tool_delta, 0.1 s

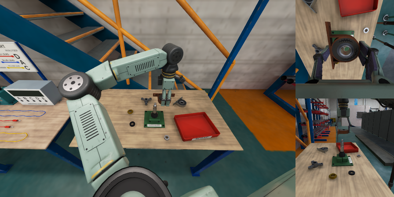R 96 384 418, -1 100 -1, -2 -1 -100, 77. Base. Camera 601, 0 68 74, 100 0 0

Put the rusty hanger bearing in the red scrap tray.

R550513519500500500487
